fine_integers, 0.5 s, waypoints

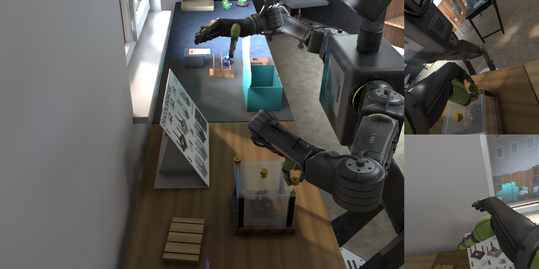R 455 -92 1277, 50 72 -48, 86 -36 35, 96, tips 15 -12 123, 21 106 124, 4 106 125, -13 107 122, -28 104 102. L 238 224 1003, 0 0 -100, 92 38 -1, 11, tips 15 -28 124, 15 -63 125, 6 -45 63, -10 -43 56, -22 -42 50. Camera 480 1144 1754, 1 -84 -54, -100 0 -2
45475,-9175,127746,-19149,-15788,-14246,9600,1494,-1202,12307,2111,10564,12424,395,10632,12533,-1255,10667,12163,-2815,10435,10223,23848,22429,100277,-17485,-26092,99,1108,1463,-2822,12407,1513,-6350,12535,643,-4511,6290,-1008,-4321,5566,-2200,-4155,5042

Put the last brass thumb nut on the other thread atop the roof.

45472,-9175,127751,-19140,-15792,-14259,9600,1492,-1201,12307,2112,10562,12425,393,10631,12533,-1256,10666,12164,-2815,10434,10224,23982,22599,99077,-17493,-26093,97,0,1544,-4004,12113,1679,-5241,12226,641,-4514,6284,-1019,-4344,5553,-2142,-4112,5078
